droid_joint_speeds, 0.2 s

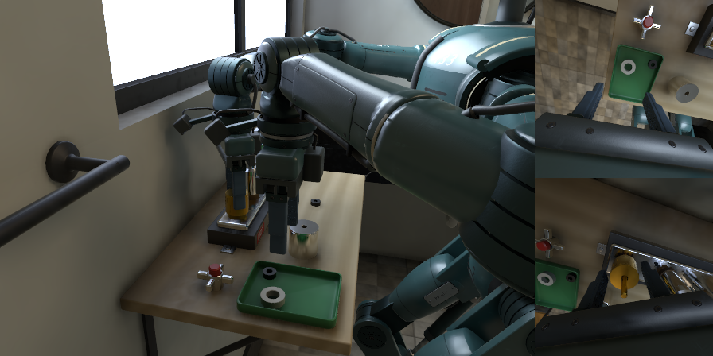R joints 97 -14 -97 61 -79 86 -137, 447 145 87, -1 0 -100, 50 -86 -1, 54. L joints 100 80 -88 131 -81 98 -129, 320 314 129, -1 0 -100, 1 -100 0, 64. Torso joints 344. Base. Camera 229 762 392, 23 -89 -38, -97 -26 1

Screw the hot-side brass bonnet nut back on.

[0.00, 0.05, 0.00, 0.10, -0.04, -0.05, -0.15, 0.51, 0.00, 0.00, 0.00, 0.00, 0.00, 0.00, 0.00, 0.42, 0.000, 0.000, 0.000, 0.00]
